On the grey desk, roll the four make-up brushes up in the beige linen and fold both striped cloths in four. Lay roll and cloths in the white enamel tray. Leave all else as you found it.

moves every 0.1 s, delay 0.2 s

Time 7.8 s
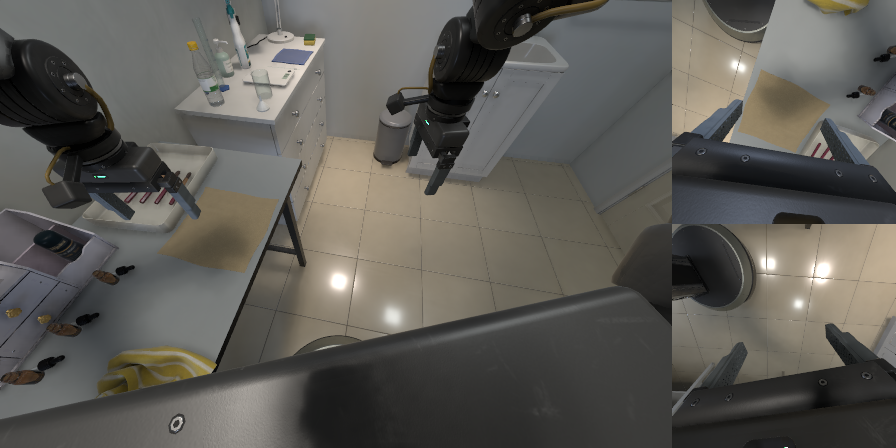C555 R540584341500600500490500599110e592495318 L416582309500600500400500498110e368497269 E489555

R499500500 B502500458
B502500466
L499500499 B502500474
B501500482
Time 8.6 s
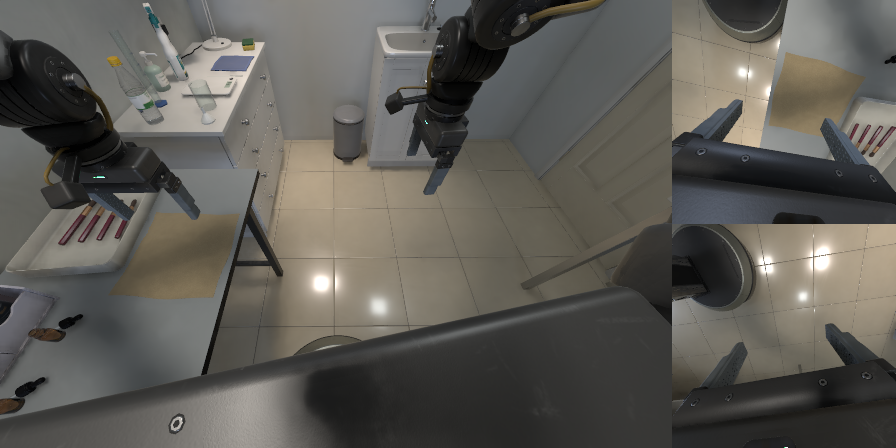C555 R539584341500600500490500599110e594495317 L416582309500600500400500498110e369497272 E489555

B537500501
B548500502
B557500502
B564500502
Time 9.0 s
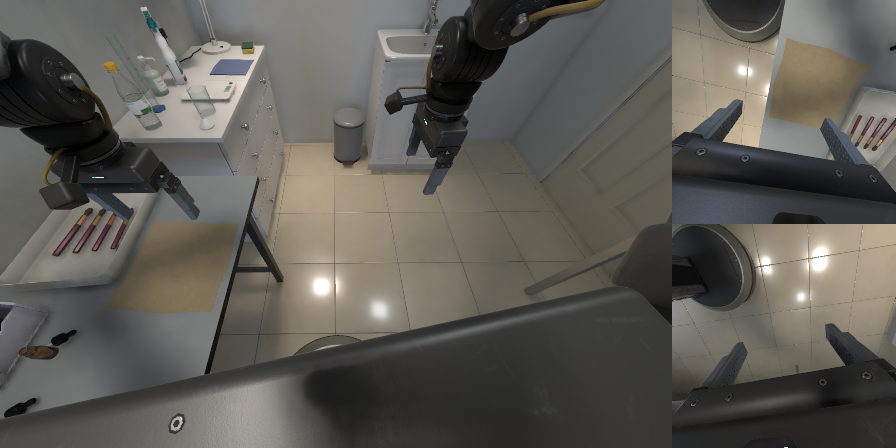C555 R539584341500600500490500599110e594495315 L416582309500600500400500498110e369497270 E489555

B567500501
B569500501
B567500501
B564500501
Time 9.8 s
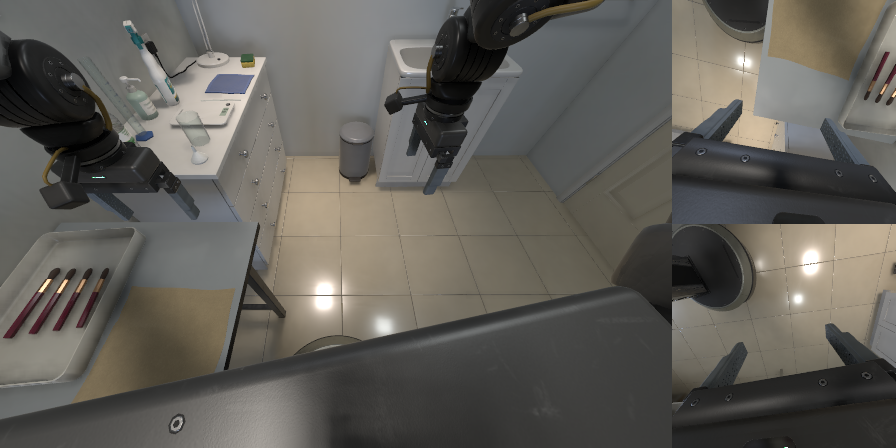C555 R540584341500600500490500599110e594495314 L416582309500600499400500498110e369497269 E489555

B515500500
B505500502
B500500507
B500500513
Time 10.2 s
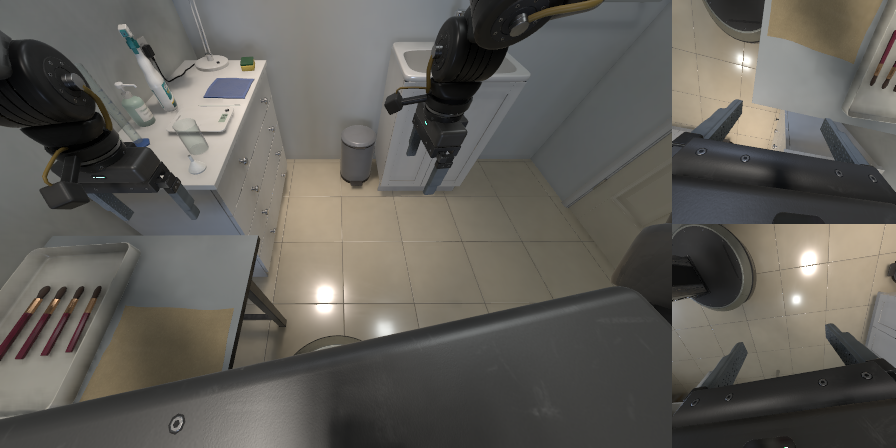C555 R540584341500600499490501599110e594495316 L416582309500600499400500498110e369497271 E489555

B501500521
L499501501 B502500529
R499500501500499500500 B503500537
L499500499 B503500543
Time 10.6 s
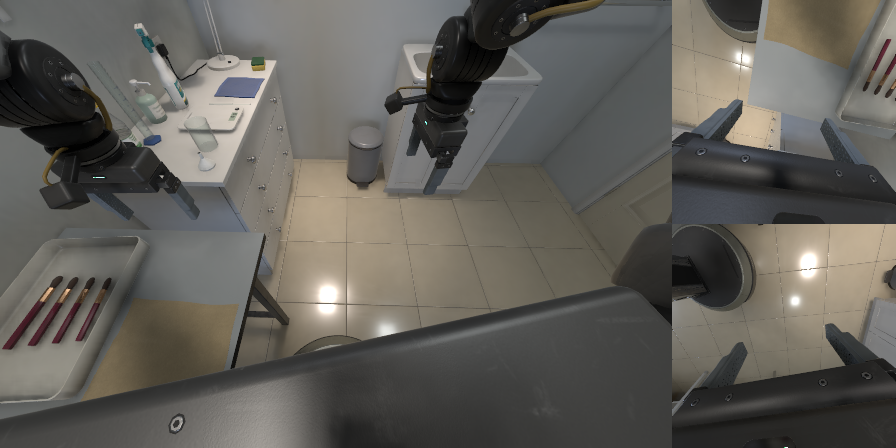C555 R539584341500600500490500599110e595495316 L416582309500600500400500498110e369497273 E489555

R499499500 B503500550
R499500500 L499500499 B504500556
B505500562
B505500567
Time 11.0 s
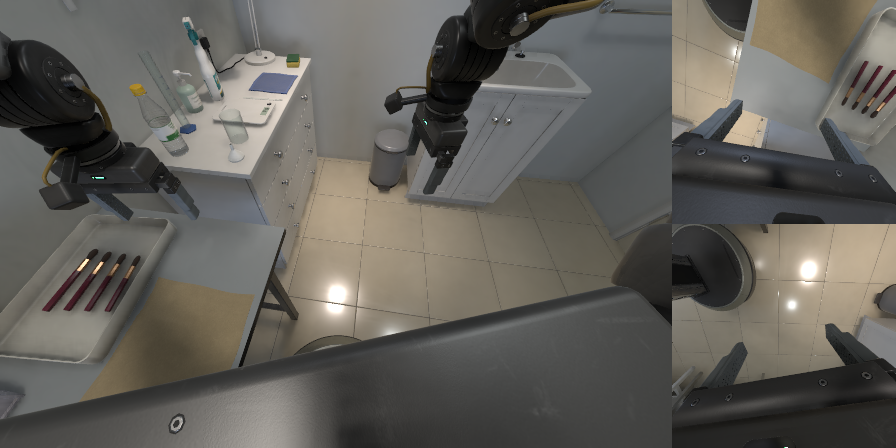C555 R539584341500600500489500599110e596495315 L416582309500600500400500498110e370497274 E489555

B505500573
B505500576
B505500580
R499500500 L500500499 B506500584
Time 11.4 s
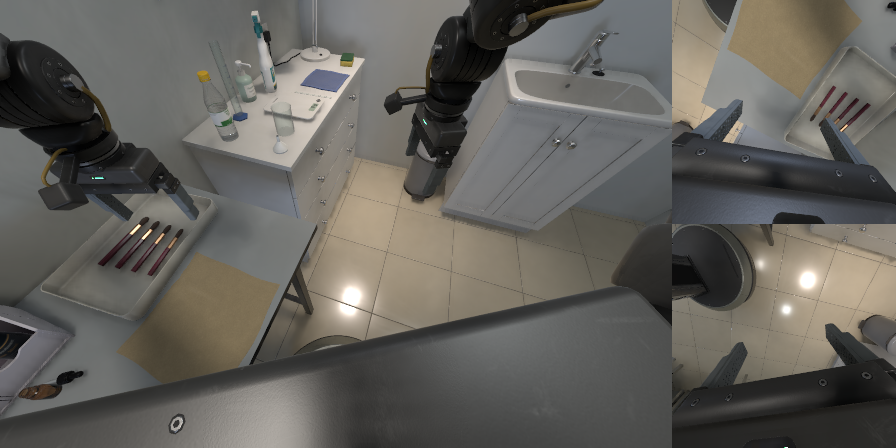C555 R539584341500600500489500599110e596495314 L416582309500600500400500498110e370497275 E489555

B506501587
B506501589
B506501590
R500499499 B507501590
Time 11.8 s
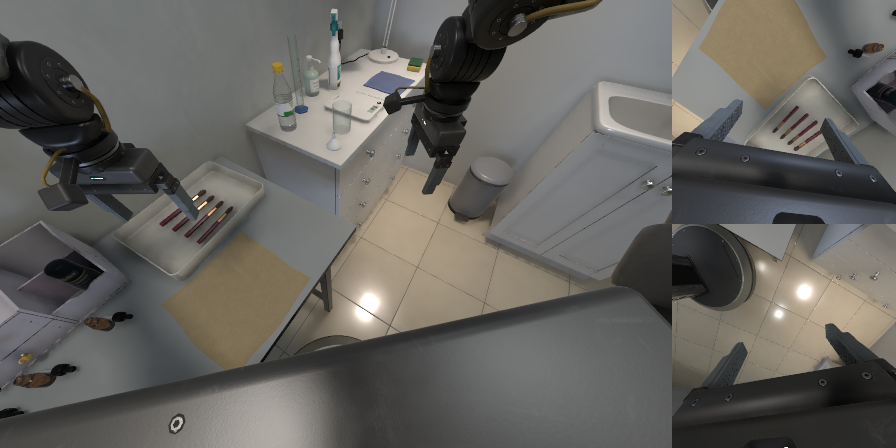C555 R539584341500600500489500599110e596495314 L416582309500600500400500498110e370497275 E489555

L500499499 B507501591
B506501589
B506501588
B506501586
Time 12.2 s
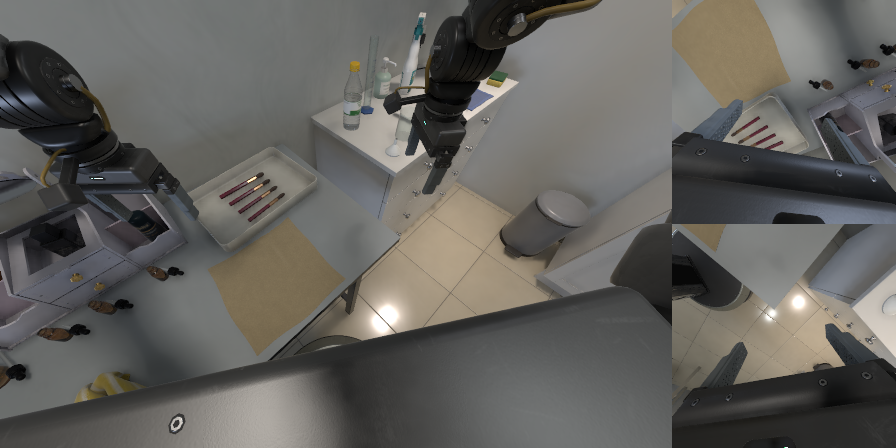C555 R539584341500600500489500599110e597495314 L416582309500600500400500498110e370497275 E489555

B506501583
B505501580
B505500577
B505500572
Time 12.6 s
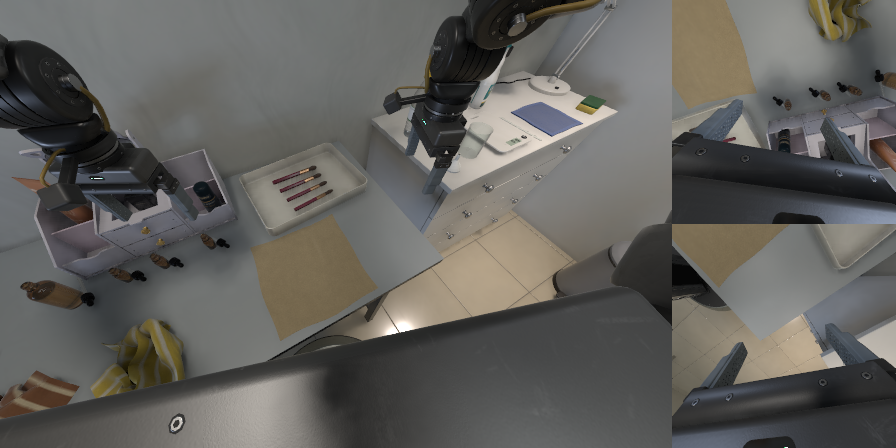C555 R539584341500600500489500599110e596495314 L416582309500600500400500498110e370497275 E489555

B505500567
B504500563
R501500500 L501500501 B504500556
B503500549
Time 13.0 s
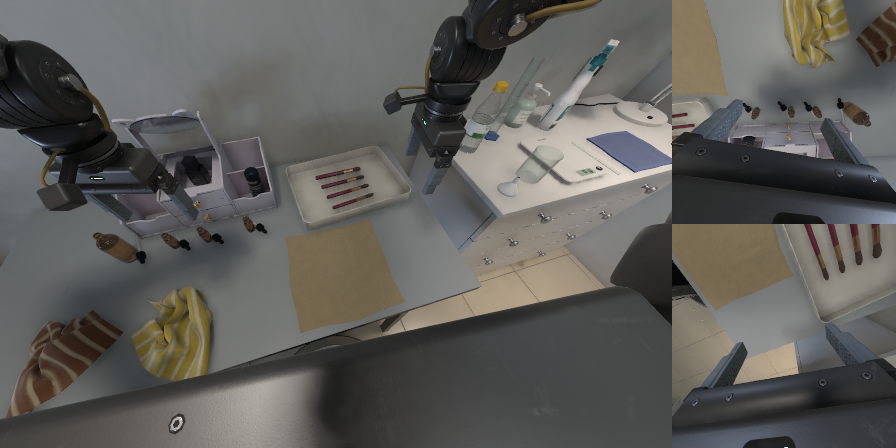C555 R539584341500600500489500599110e596495315 L416582309500600500400500498110e370497274 E489555

B503500543
R501500499 B502500537
R501500499 B502500530
B502500522
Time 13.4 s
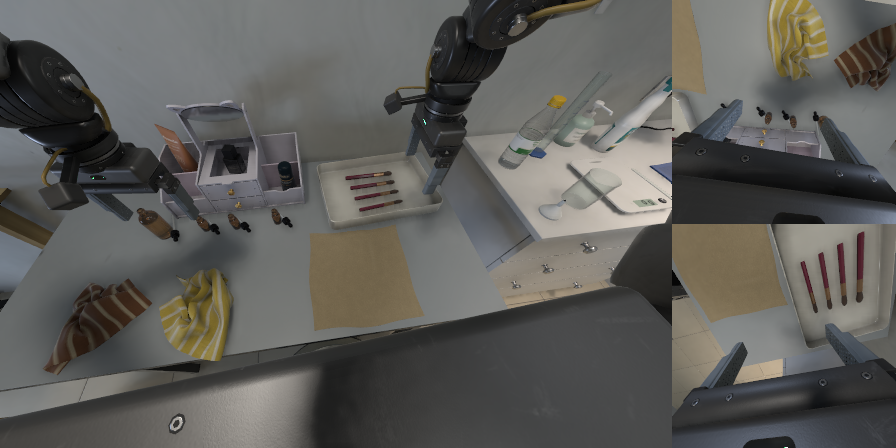C555 R539584341500600500489500599110e595495316 L416582309500600500400500498110e369497273 E489555

B501500515
R502500500 L501500501 B501500508
hold
hold
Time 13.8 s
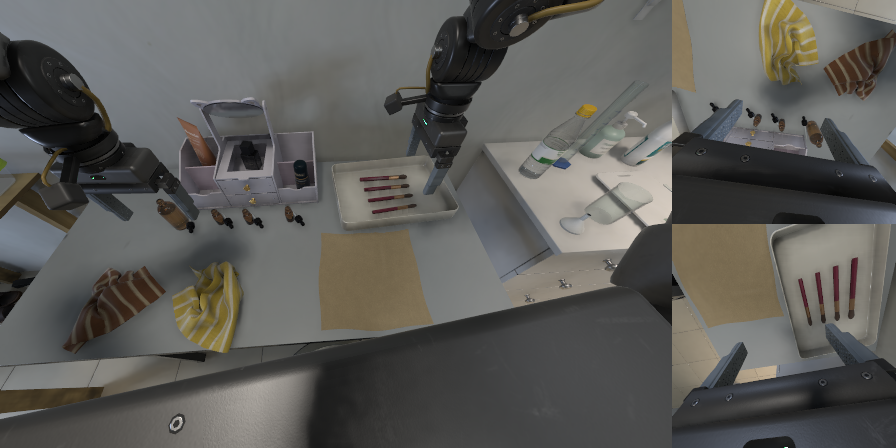C555 R539584341500600500489500599110e594495317 L416582309500600500400500498110e369497272 E489555

hold
hold
R500518510500499500483
R500536520500498500467
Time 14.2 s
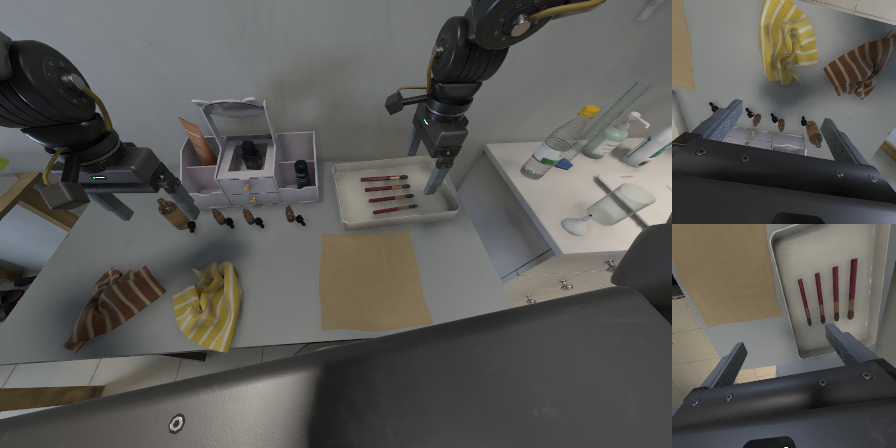C555 R540584341500600500489500599110e594495317 L416582309500600500400500498110e369497272 E489555

R500546525
R499542524500498500468e496534523
R499539519501498500500
R500536514501498500488
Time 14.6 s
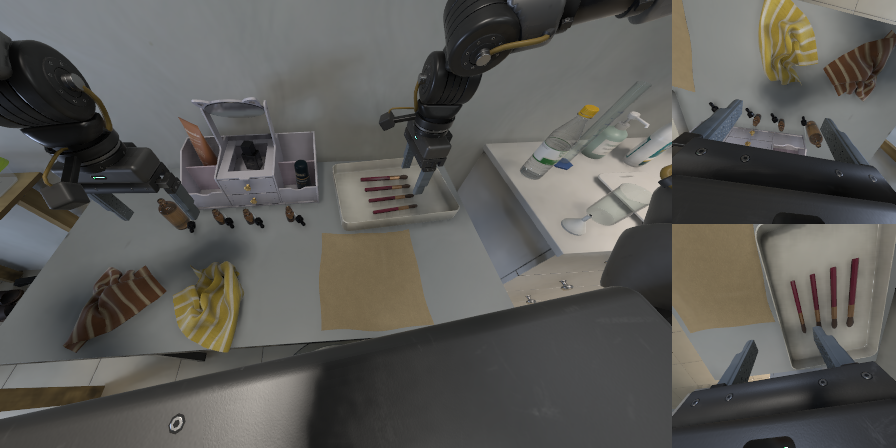C555 R540598349500600499487501599071e592502323 L416582309500600500400500498110e369497272 E489555

R501533511
R500531510500499500491
R500529508500499500500
R500527506500499500491
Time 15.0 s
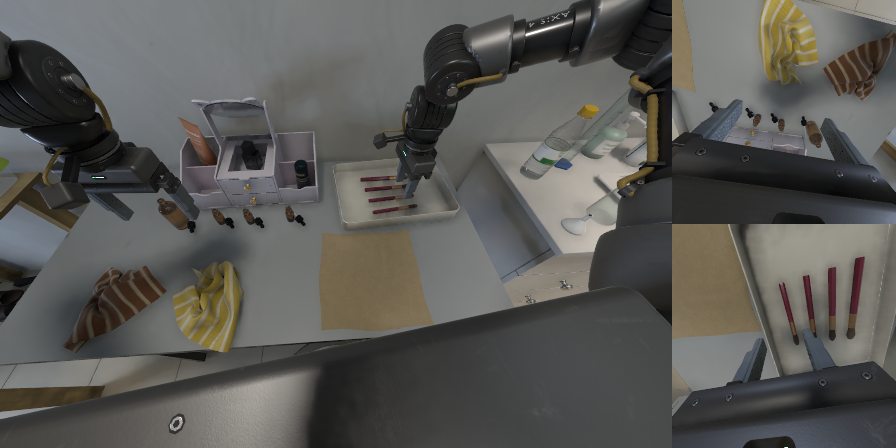C555 R540612355500600500484500599045e590514331 L416582309500600500400500498110e369497272 E489555

R500525504501499500500
R500521502501499500500
R500513501
hold
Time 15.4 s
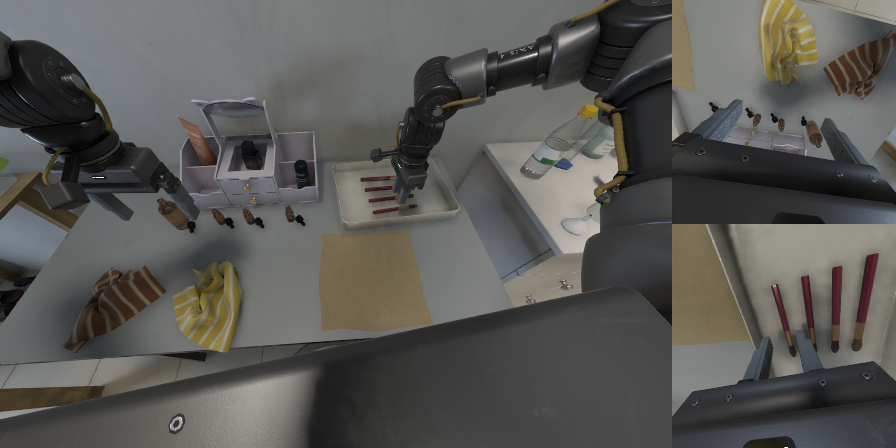C555 R540623357500600500483500599034e588522334 L416582309500600500400500498110e369497272 E489555

hold
R500499500
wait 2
R500512500
R500523500500500500496
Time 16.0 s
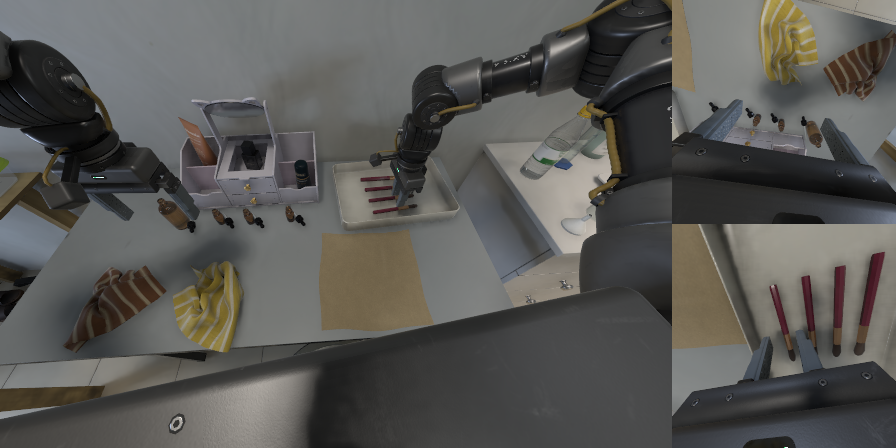C555 R540625357500600500483500598034e587525335 L416582309500600500400500498110e369497272 E489555

R500526499e500525506
R500521500500500500494e504524504
R500516500e502519503
R500512500
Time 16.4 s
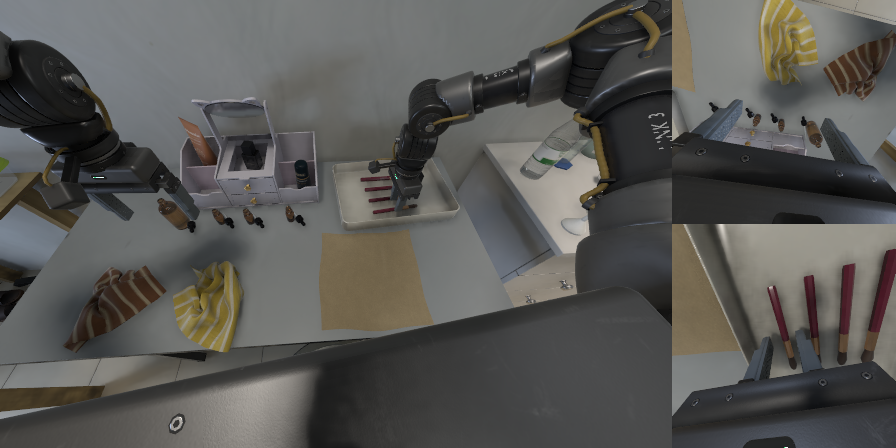C555 R539632357500600500482500598029e587530336 L416582309500600500400500498110e369497272 E489555

R500507500
R500505500
R500503500
R500501500
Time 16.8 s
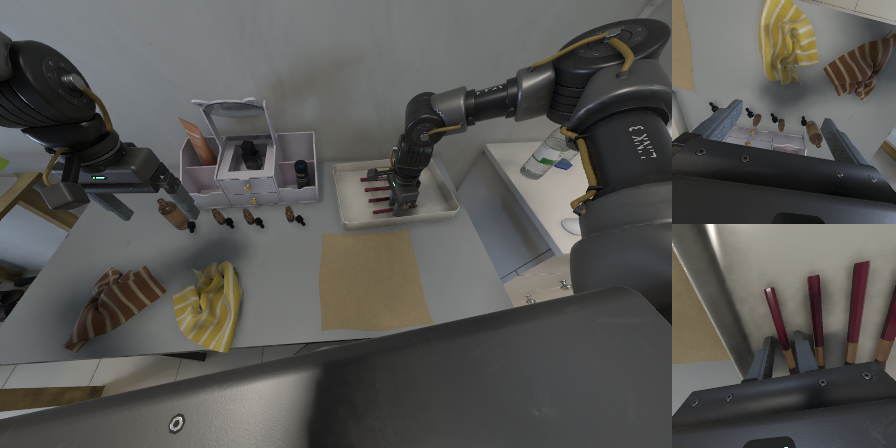C555 R540638357500600500483500598028e587536337 L416582309500600500400500498110e369497272 E489555

hold
hold
R500500500500500500495
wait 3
R500501500500500500495
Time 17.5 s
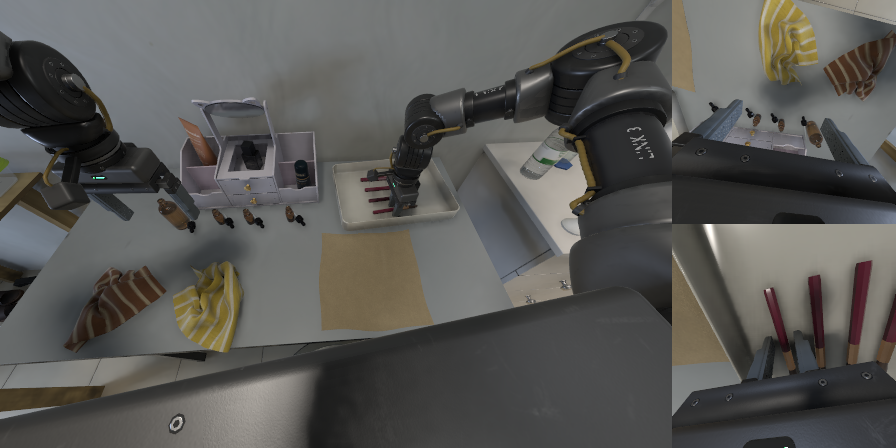C555 R540638357500600500483500598028e587536338 L416582309500600500400500498110e369497272 E489555

hold
R500501500500500500495
hold
R500501500500500500496
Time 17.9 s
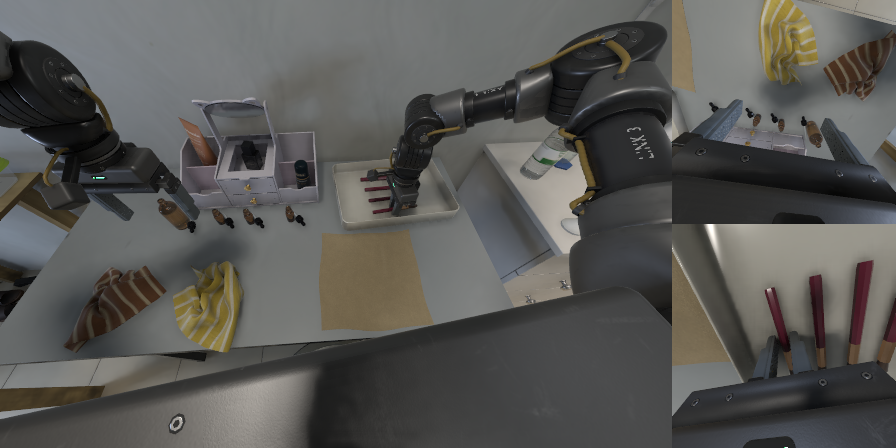C555 R540638357500600500483500598018e587537338 L416582309500600500400500498110e369497272 E489555

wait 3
R500501500500500500497
R500501500500500500497
R500501500500500500497
R500501500500500500497
hold
R500498500500500500497
R500485500
R499471499
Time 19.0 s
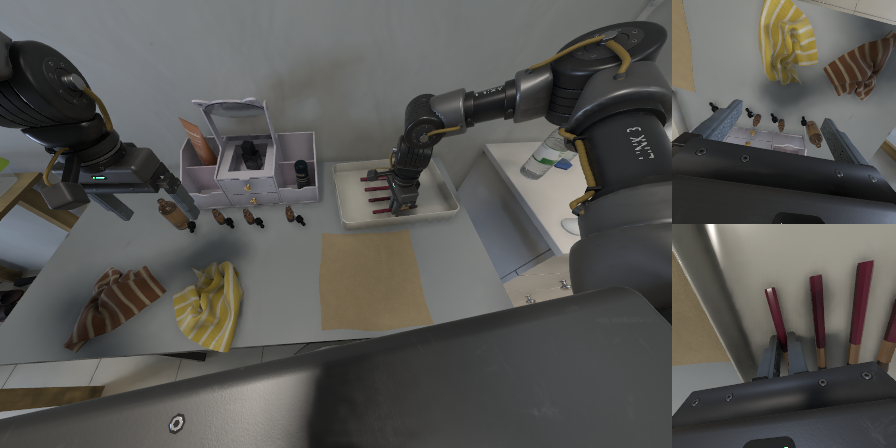C555 R539638357500600500483500598011e587536338 L416582309500600500400500498110e369497272 E489555

R499467498
R497472494
R489479485500502500500
R478485473500504500500e489488501
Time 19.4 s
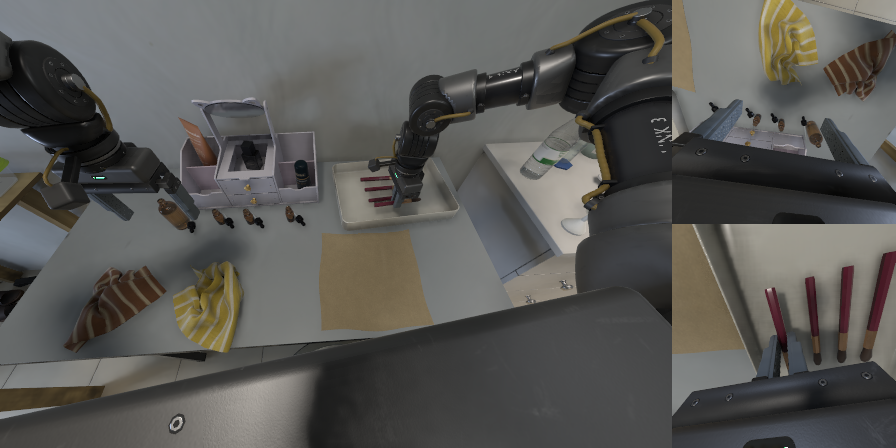C555 R539628357500600500483500598011e589531336 L416582309500600500400500498110e369497272 E489555

R470490462500505500500e481488503
R467493457500505500500
R471499460500504500500
R477506467499503500500
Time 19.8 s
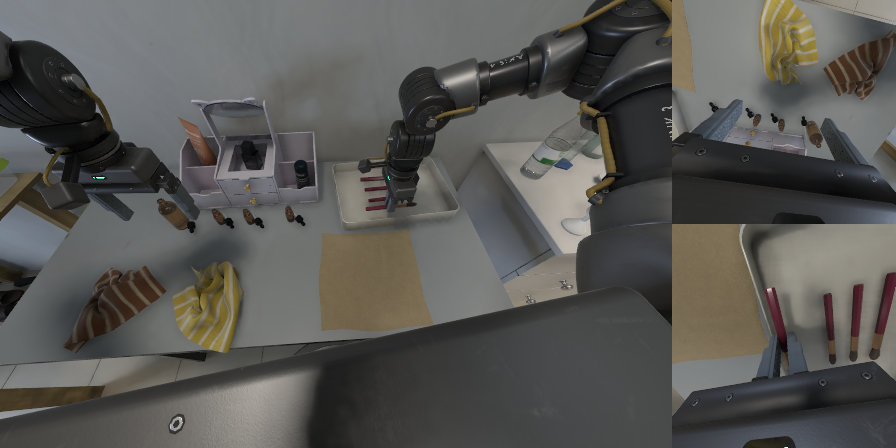C555 R530622345500600500488500599011e585525336 L416582309500600500400500498110e369497272 E489555

R482512472499503500500
R484516475
R487517480500502501500
R490517485500502501500
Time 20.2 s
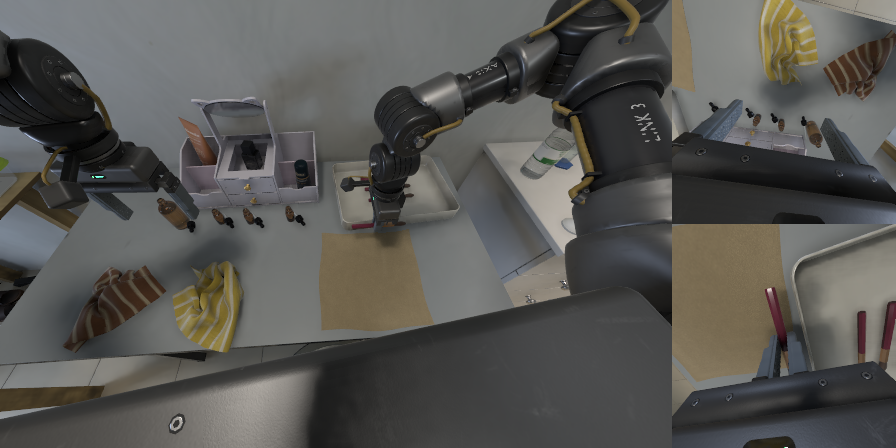C555 R521625332501600500493500600011e575526338 L416582309500600500400500498110e369497272 E489555

R495516492
R498515496
R499513499
R499513499
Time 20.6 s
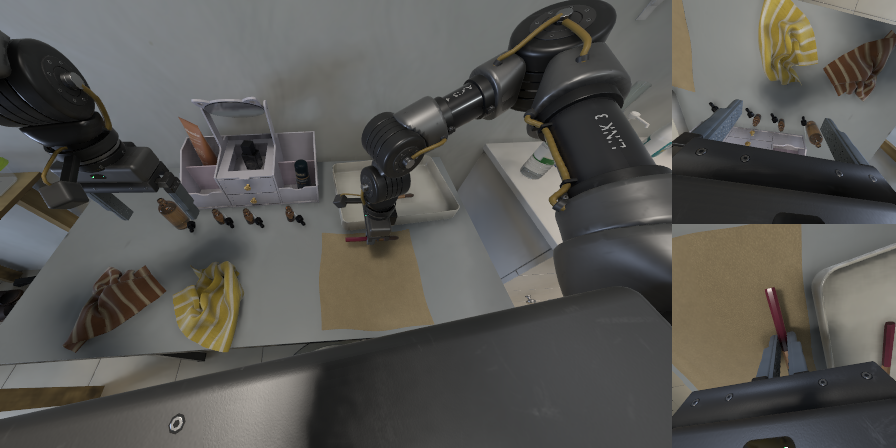C555 R518632326500600500495500600011e569532341 L416582309500600500400500498110e369497272 E489555

R499513500
R500512500
R500508500
hold
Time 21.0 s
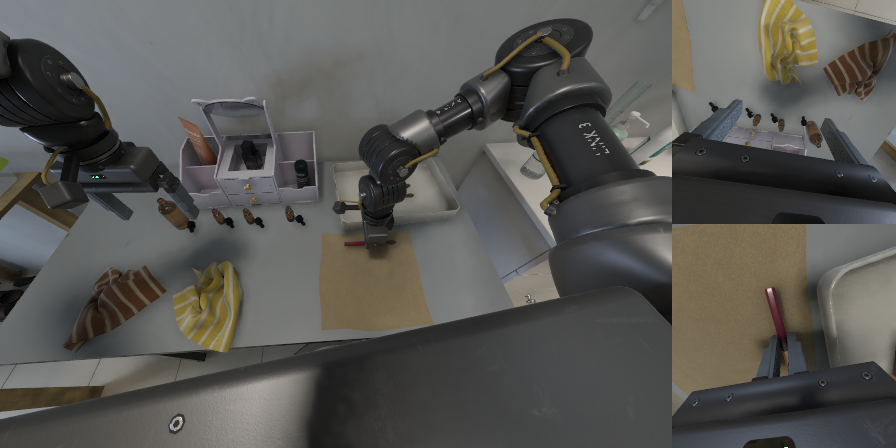C555 R517637326500600500495500600011e567537342 L416582309500600500400500498110e369497272 E489555

hold
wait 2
R501500500500500500508
hold
hold
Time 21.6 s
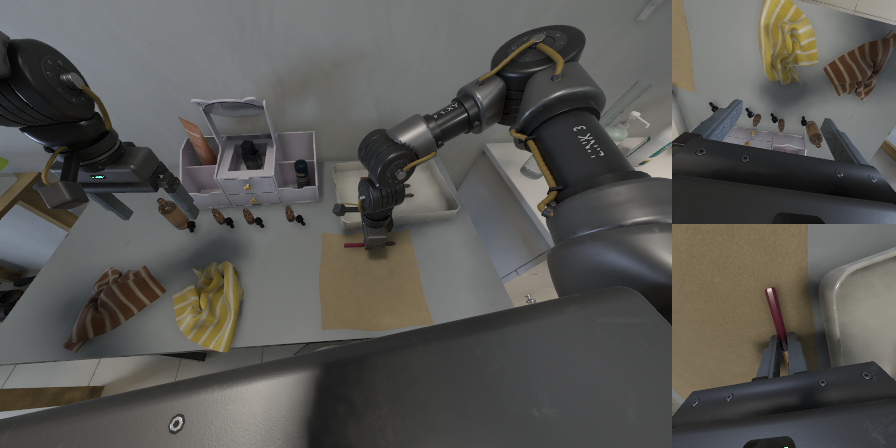C555 R517638326500600500495500600011e567539342 L416582309500600500400500498110e369497272 E489555

hold
hold
hold
R500488500e499487498
R500476500
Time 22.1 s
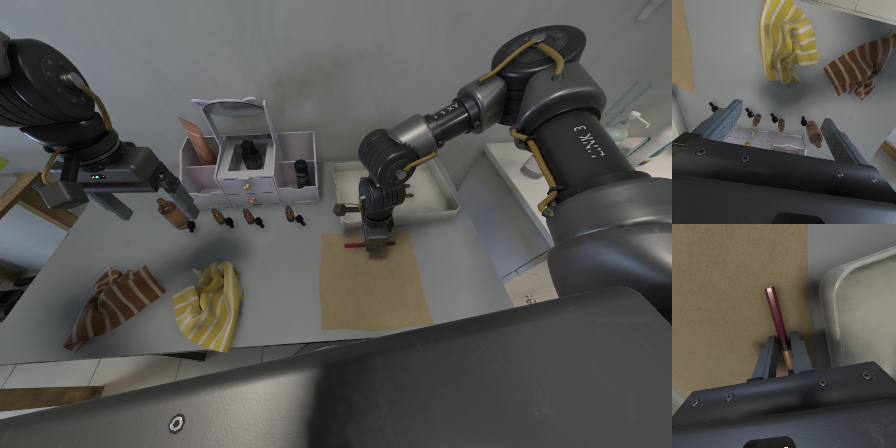C555 R517638326500600500495500600019e567539342 L416582309500600500400500498110e369497272 E489555

R501472501
R502476502500500500504
R505481509
R509484518499499500506
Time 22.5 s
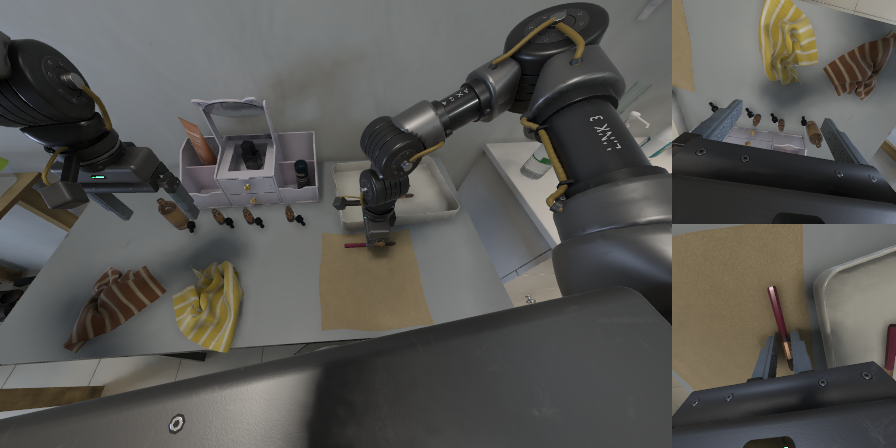C555 R517631326500600501495499600019e568532341 L416582309500600500400500498110e369497272 E489555

R514487529499498500500
R518488536500497500503
R520491540
R520494541501498500500e516496495
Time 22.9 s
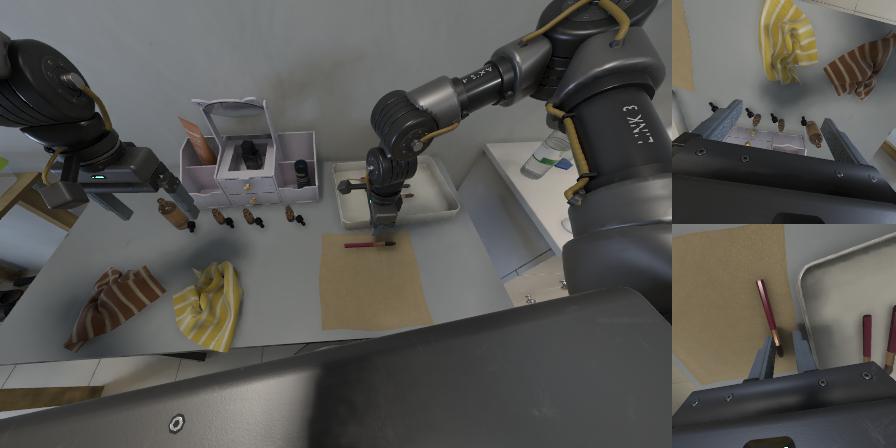C555 R521624333500600500493500600025e575527339 L416582309500600500400500498110e369497272 E489555

R519499539500497499500e511497497
R518502537e508499498
R517506535500498500500
R517509534501498500504
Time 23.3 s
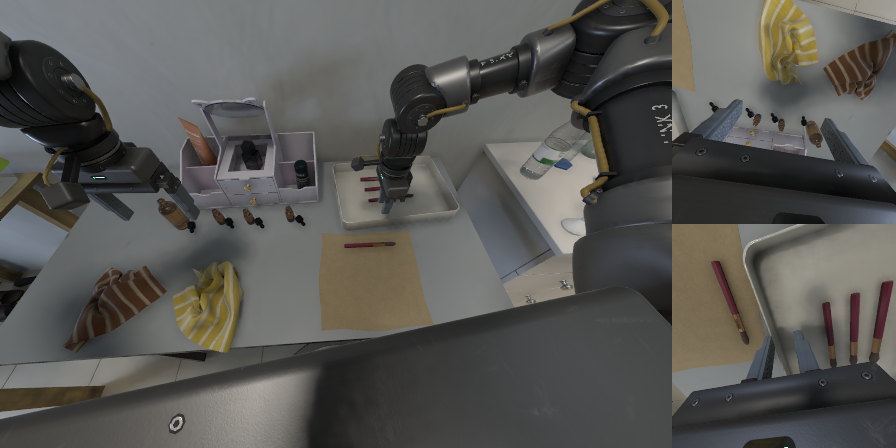C555 R528622349500600500489500599028e582526337 L416582309500600500400500498110e369497272 E489555

R518513534
R517515532501499500500
R511510521500499500500
hold
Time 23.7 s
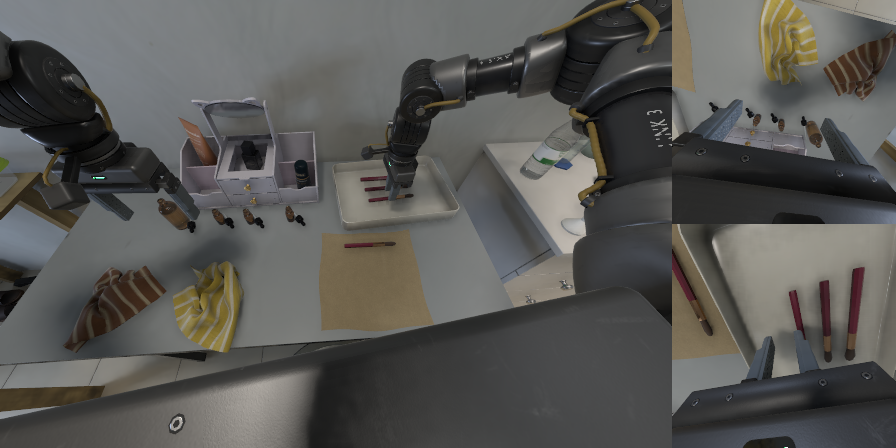C555 R536625363500600500487500599029e584529337 L416582309500600500400500498110e369497272 E489555

hold
hold
hold
hold
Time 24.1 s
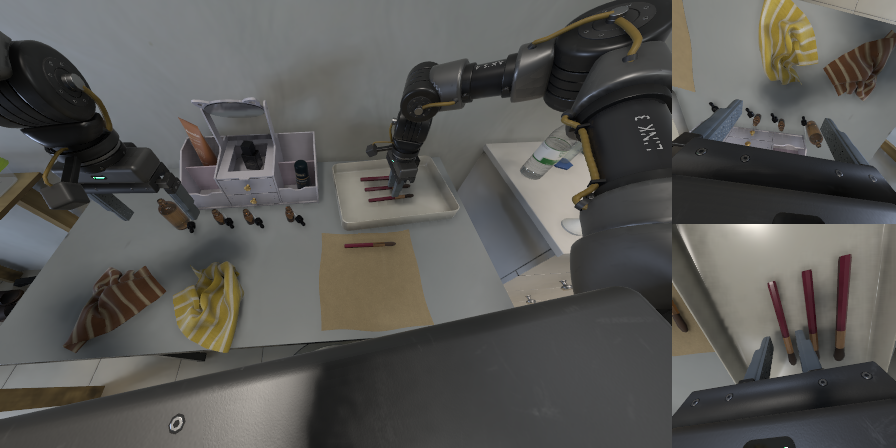C555 R538628369500600499486501599032e583531338 L416582309500600500400500498110e369497272 E489555

R500508500500500500497
R499515500
R499518500
R500516501
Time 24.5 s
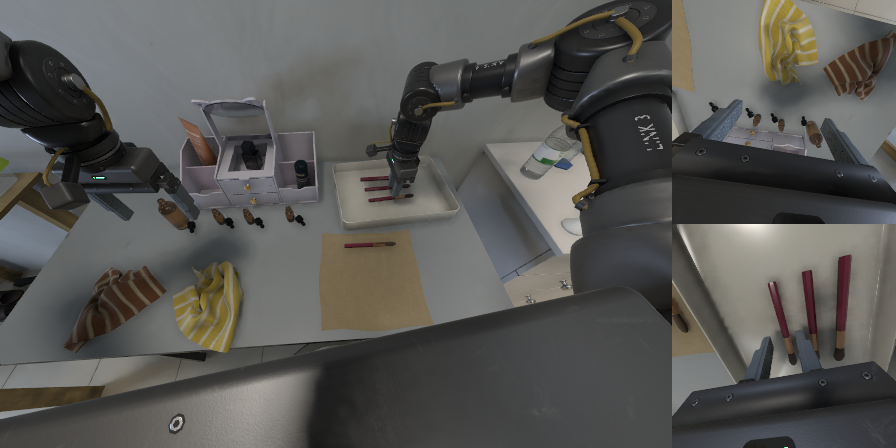C555 R538629369500600500486500599032e583531338 L416582309500600500400500498110e369497272 E489555

R500513501
R500511500
R500508500
R500506500500500500497
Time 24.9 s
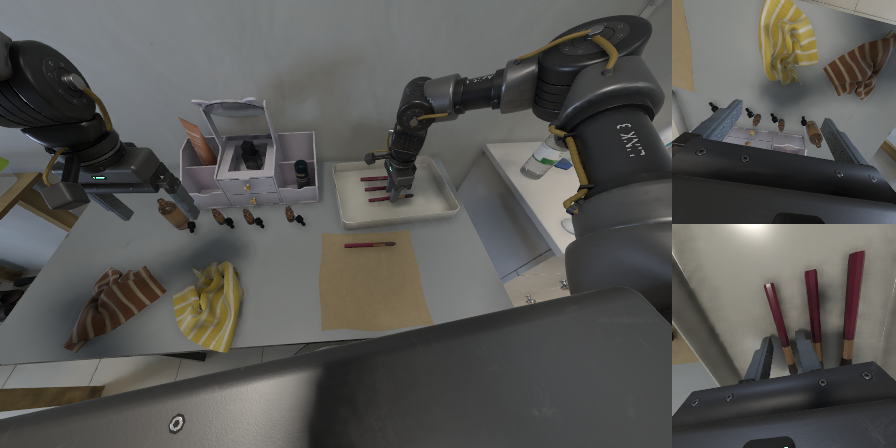C555 R538636369500600500486500599032e582536339 L416582309500600500400500498110e369497272 E489555

hold
hold
hold
R500500499501500500495
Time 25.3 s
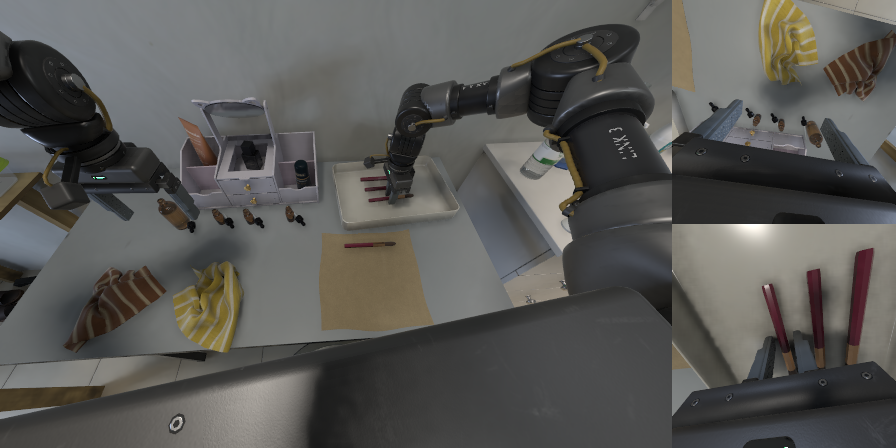C555 R538638369500600500486500599026e582538339 L416582309500600500400500498110e369497272 E489555

hold
R500500500500500500495
hold
R500500500500500500495
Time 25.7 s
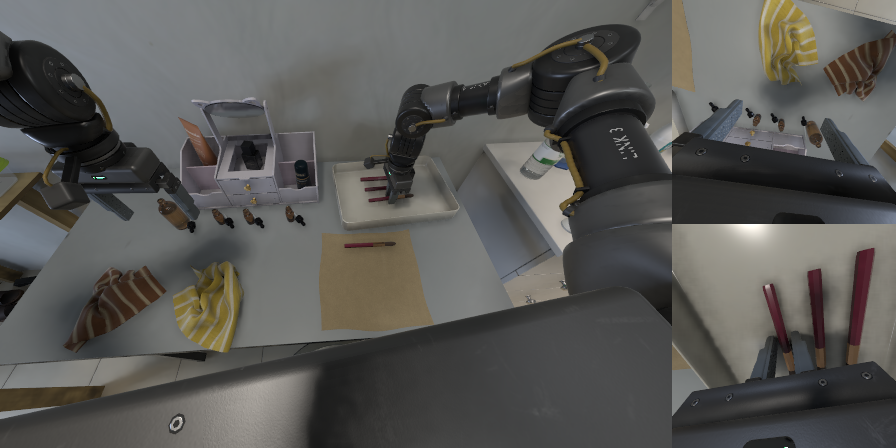C555 R538638369500600500486500599021e582538339 L416582309500600500400500498110e369497272 E489555

hold
R500500500500500500496
hold
hold
